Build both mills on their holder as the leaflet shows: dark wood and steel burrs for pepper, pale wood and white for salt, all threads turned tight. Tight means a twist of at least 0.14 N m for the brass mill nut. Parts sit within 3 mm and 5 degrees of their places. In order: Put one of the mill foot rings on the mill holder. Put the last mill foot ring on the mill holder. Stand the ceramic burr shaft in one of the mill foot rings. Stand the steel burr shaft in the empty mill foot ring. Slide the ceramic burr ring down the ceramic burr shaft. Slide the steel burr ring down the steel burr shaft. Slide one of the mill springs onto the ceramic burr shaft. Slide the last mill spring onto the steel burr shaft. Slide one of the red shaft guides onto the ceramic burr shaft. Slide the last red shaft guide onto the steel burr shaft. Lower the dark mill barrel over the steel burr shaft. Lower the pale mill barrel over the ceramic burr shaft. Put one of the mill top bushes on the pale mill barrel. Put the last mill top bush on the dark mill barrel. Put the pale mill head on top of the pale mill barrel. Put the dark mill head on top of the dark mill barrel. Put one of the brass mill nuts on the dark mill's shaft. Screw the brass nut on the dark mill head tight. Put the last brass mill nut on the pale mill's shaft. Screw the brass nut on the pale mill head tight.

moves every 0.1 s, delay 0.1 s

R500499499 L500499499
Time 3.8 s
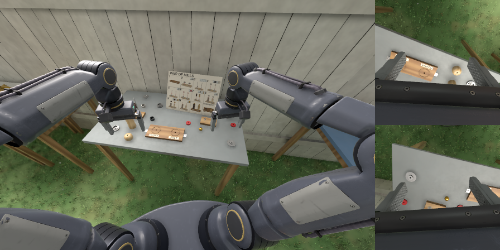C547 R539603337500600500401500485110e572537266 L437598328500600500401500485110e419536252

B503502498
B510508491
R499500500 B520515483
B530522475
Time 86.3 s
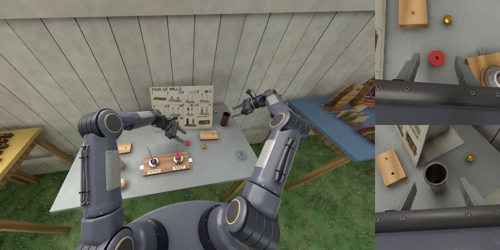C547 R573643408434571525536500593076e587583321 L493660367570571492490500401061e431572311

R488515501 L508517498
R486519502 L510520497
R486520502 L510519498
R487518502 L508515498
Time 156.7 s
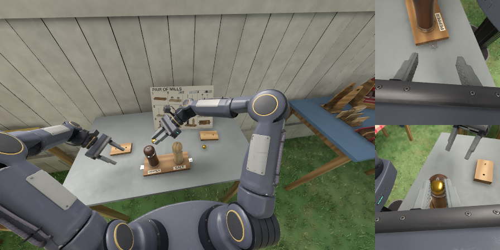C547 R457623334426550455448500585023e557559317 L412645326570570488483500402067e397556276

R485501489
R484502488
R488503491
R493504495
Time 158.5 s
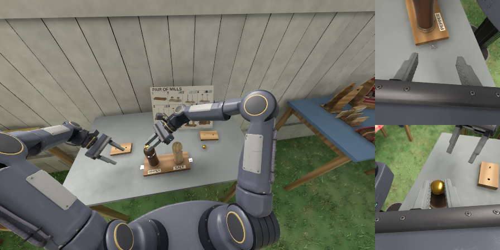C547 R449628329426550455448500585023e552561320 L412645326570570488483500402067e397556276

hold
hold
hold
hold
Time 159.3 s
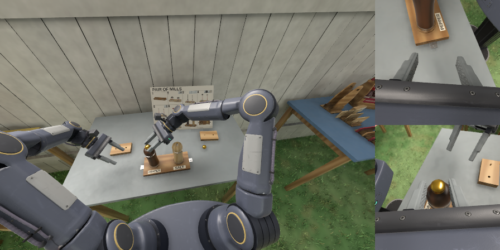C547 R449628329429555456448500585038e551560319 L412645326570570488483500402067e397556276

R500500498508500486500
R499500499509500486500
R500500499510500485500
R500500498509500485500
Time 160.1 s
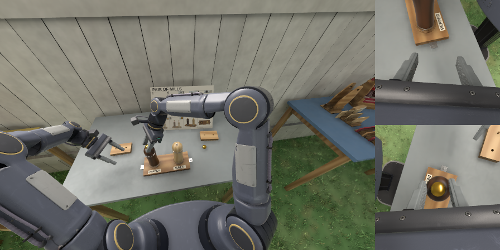C547 R448629328461589476448500585038e534548305 L412645326570570488483500402067e397556276

R502501500509500486500
R503501501509500485500
R504501501510500485500
R504501501509500485500
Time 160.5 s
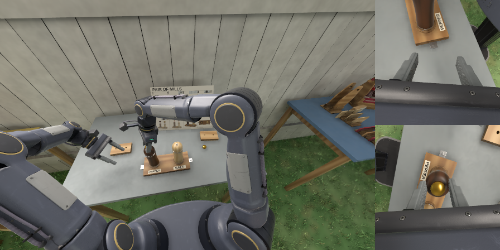C547 R449630329481598489448500585038e524546299 L412645326570570488483500402067e397556276

R504500500508500487500
R503500501506500490500
R503500501505488494500
R502500499502467498500e502504509
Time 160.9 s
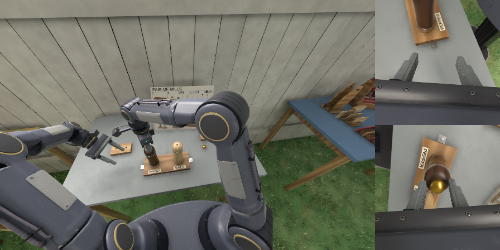C547 R450630330499600499446500584038e516546294 L412645326570570488483500402067e397556276

R502499499500453500500
R502499500500449500500
R501500499500448500500
R501500498500449500500
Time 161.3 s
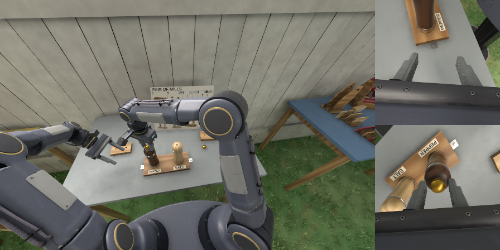C547 R450630330500600500405500530038e518548298 L412645326570570488483500402067e397556276

R501499499500448500500
R501499499500448500500
R501500499500449500500
R501500499500449500500e507509515
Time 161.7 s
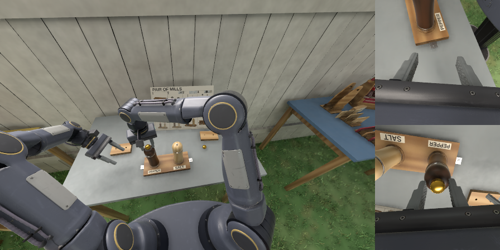C547 R450630330500600500411500454038e521550303 L412645326570570488483500402067e397556276

R501499499500449500500
R502499499500449500500
R501499499500447500500
R501500499500447500500
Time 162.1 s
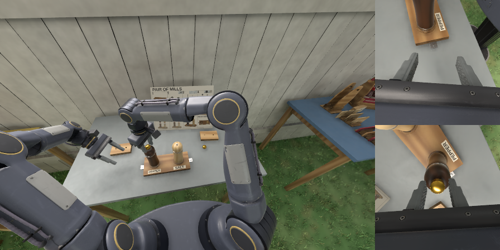C547 R450630329500600500469500405038e524553309 L412645326570570488483500402067e397556276

R501500499500448500500
R502499499500449500500
R501499499500449500500
R501500499500448500500e504513514
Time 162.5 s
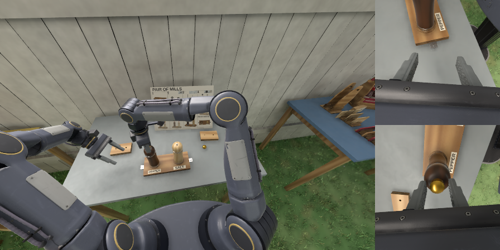C547 R450630330500600500546500411038e525557313 L412645326570570488483500402067e397556276

R501499499500448500500
R502499499500449500500
R501499499500449500500
R501500499500449500500
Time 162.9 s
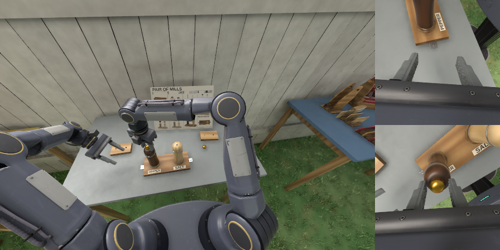C547 R450630329500600500595500470038e527561318 L412645326570570488483500402067e397556276

R501500499500448501500
R501499499500448501500e503513511
R501499499500449500500
R501500500500449500500
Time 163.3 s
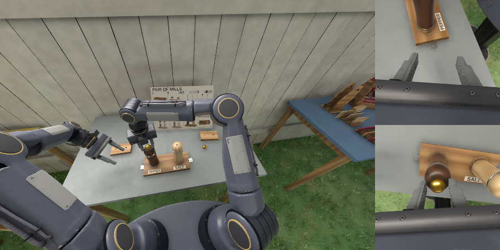C547 R450630329500600500584500555038e528568323 L412645326570570488483500402067e397556276

R501500499500449500500
R502499499500448500500e501513509
R501499499500460500500
R501499499500481500500
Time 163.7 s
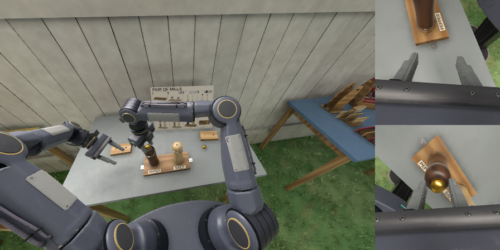C547 R450630330500600500532500595038e528571326 L412645326570570488483500402067e397556276

hold
hold
R501500499500500501462
hold
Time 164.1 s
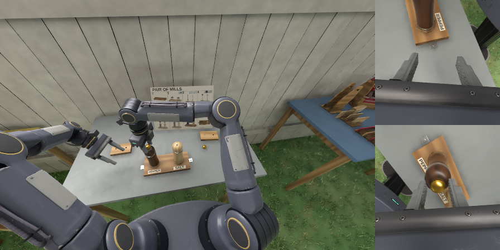C547 R450630329500600500523500597038e528573327 L412645326570570488483500402067e397556276

hold
hold
hold
hold
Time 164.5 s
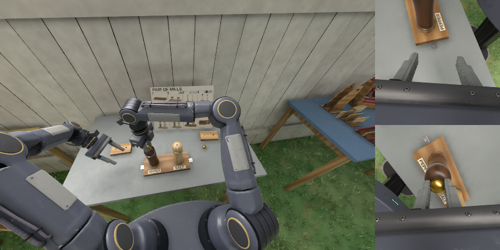C547 R450630329500600500523500597023e529573327 L412645326570570488483500402067e397556276

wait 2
R502499499500524500500
R502499499500547500500
R501499499500554500500e498490493
R501499499500555499500
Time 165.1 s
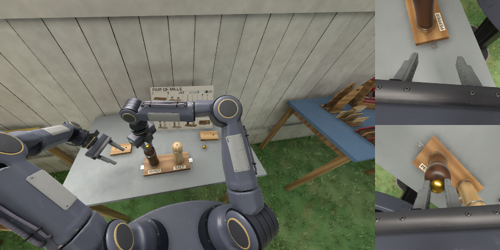C547 R450630329499600500563500578023e529570325 L412645326570570488483500402067e397556276

R501499499500555499500
R501499499500555500500
R502499499500556500500e498490491
R502499499500555500500
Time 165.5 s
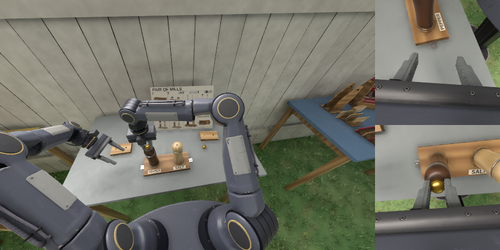C547 R450630329500600500600500505023e528565321 L412645326570570488483500402067e397556276

R501499499500556500500 L501499499
R501499499500556500500
R501499499500554500500
R502499499500554500500e496492492
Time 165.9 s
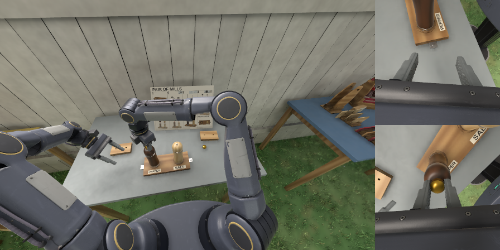C547 R450630329499600500570500429023e527559316 L412645326570570488483500402067e397556276

R502499499500555500500
R501499499500555500500
R501499499499556500500
R501499499499556500500
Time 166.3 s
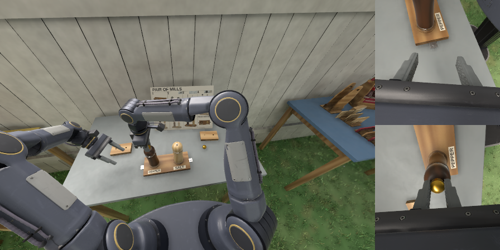C547 R450630329500600501494501400023e525555312 L412645326570570488483500402067e397556276

R502499499500555500500
R501499499500554500500
R501499499499555500500e494496491
R501499499499555500500
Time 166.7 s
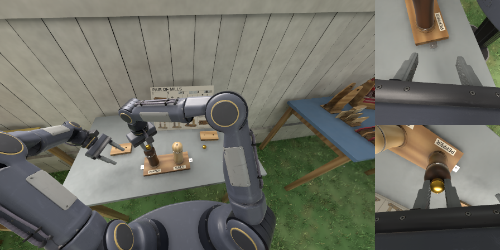C547 R450630330500600501423500437023e522551306 L412645326570570488483500402067e397556276

R501499499500556500500
R501499499500556500500
R501499499500556500500
R501499499500556500500
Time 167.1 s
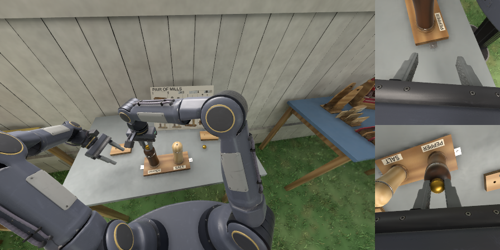C547 R450630330500600500401500516023e519549301 L412645326570570488483500402067e397556276

R501499499500555500500
R502499499500555500500
R502499499500554500500e494497490
R501499499500556500500
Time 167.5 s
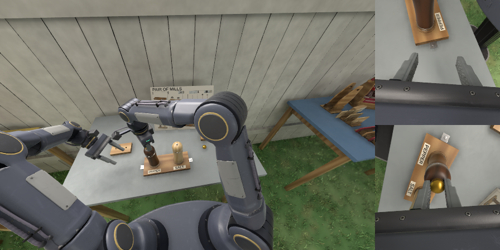C547 R450630330500600500445500584023e516547294 L412645326570570488483500402067e397556276

R501499499500556500500
R501499499501552500511
R501499499501531500500
R501499499500511500500
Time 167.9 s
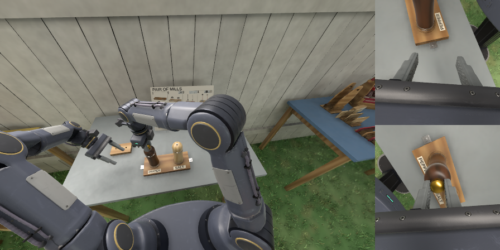C547 R450630330500600500519500598023e512545289 L412645326570570488483500402067e397556276

hold
hold
hold
R502500499500496500500
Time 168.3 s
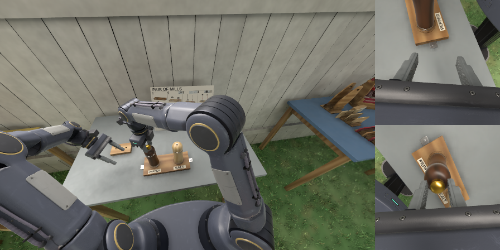C547 R450630330500600500523500597034e512545288 L412645326570570488483500402067e397556276

R502500499500477500500
R501499499500456500500
R501499499500446500500
R501499500500445501500
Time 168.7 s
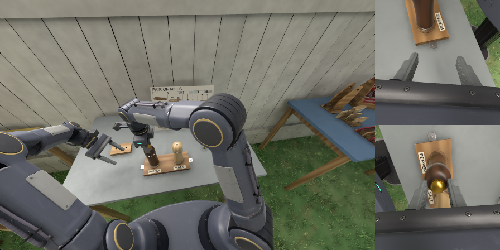C547 R450630329500600500478500598034e513546291 L412645326570570488483500402067e397556276

R501499499500445501500
R501499499500445500500e509505517
R501500499500445500500
R502500500500445500500
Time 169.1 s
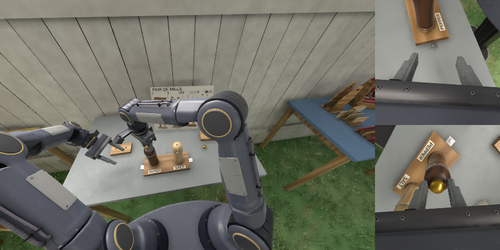C547 R450630330500600500413500549034e517547297 L412645326570570488483500402067e397556276

R502499499500446500500
R501499498500446500500
R501500499500445500500
R501500499500444500500
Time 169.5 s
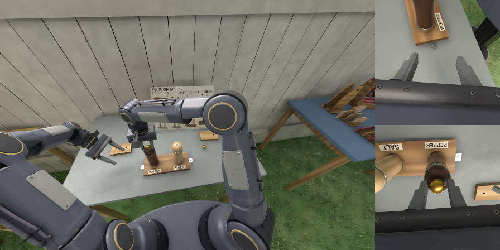C547 R450631330500600500405500470034e521550302 L412645326570570488483500402067e397556276

R501499499500444500500
R501499499500446500500e506510515
R501499499500445500500
R501500500500445500500
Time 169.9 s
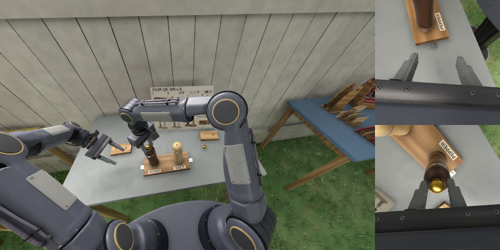C547 R450630329500600500459500409034e523553308 L412645326570570488483500402067e397556276

R501500499500444500500
R502499499500445500500
R502499499500446500500
R501500499500444500500
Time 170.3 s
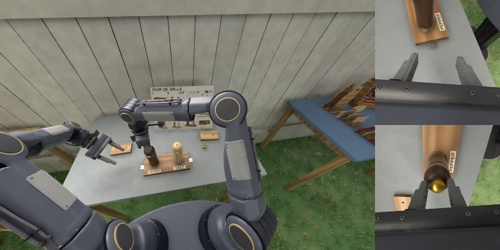C547 R450630330500600500541500409034e525557313 L412645326570570488483500402067e397556276

R501500499500445501500e504513513
R501499499500445501500
R501499499500445500500
R501499499501445500500
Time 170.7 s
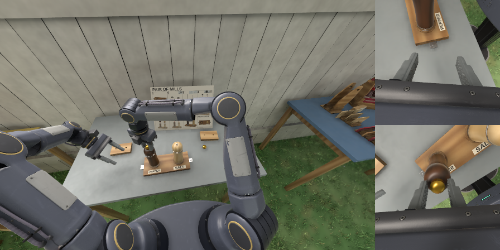C547 R450630329500600500595500468034e527562318 L412645326570570488483500402067e397556276

R501500499500444501500e503514512
R502500499500445500500
R501500499500444500500
R501499499500445500500
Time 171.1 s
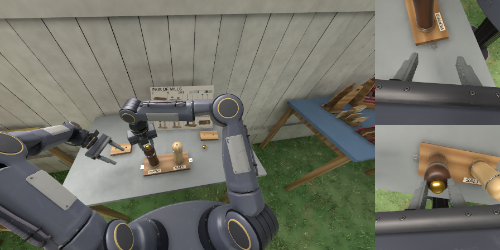C547 R450630329500600500586500551034e528567323 L412645326570570488483500402067e397556276

R501499499500446500500e501514510
R501499499500449500500
R501500499500468500500
R501500499500489501500
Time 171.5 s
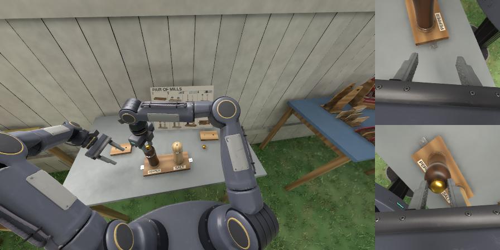C547 R450631329500600500528500596034e528572326 L412645326570570488483500402067e397556276

hold
R501499499500500500466
R501499499
hold
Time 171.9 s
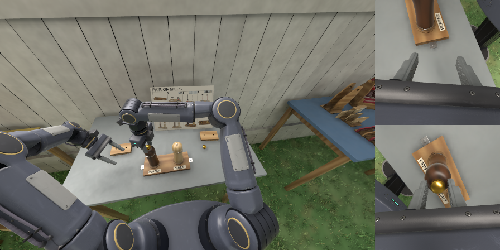C547 R450631329500600500523500597034e528573327 L412645325570570488483500402067e397556276

hold
hold
hold
hold
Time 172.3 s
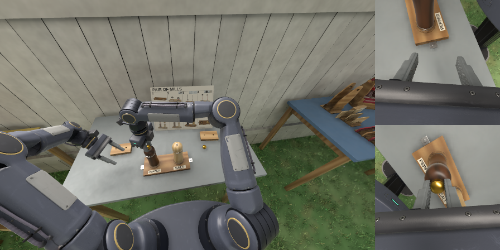C547 R450631329500600500523500597023e528573327 L412645326570570488483500402067e397556276

hold
R501499499500523500500
R501499499500547500500
R502499499500554500500e499490493
R502499499500555500500
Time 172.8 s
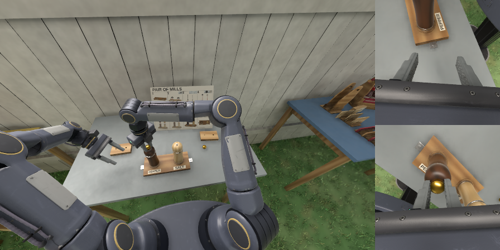C547 R450631329500600500563500578023e528570325 L412645326570570488483500402067e397556276

R502499499500556500500
R501499499500555500500
R501499499500554499500e496491492
R501499499500556499500
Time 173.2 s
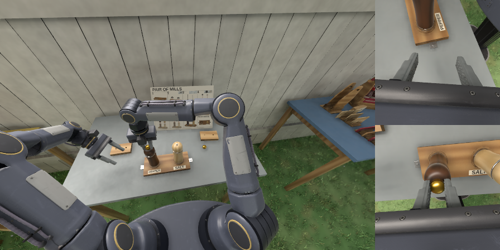C547 R450631330500600500600500505023e528565321 L412645326570570488483500402067e397556276

R501499499500555500500
R502499499500555500500
R502499499500556500500
R501499499500555500500e496493491
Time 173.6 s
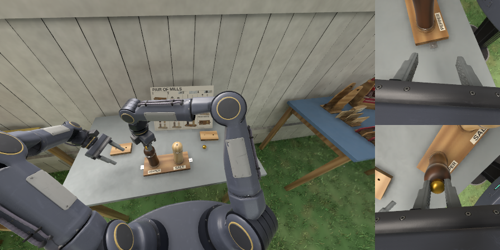C547 R450631330500600500570501429023e527560317 L412645326570570488483500402067e397556276

R501499499500555500500
R501499499500554500500
R501499499499555500500
R501499499499555500500
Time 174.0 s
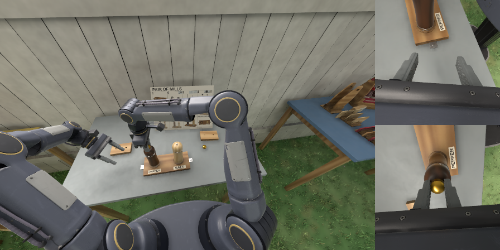C547 R450630330500600501495501400023e525556312 L412645326570570488483500402067e397556276

R501499499500556500500
R501499498500555500500
R501499499500556501500
R501499499500556501500e495494491
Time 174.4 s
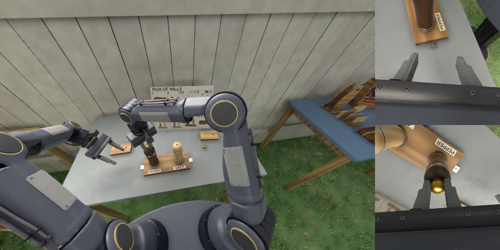C547 R450630330500600500416500446023e521551304 L412645326570570488483500402067e397556276

R501499499500555500500
R501499499500556500500
R501499499500554501500
R502499499500556501500
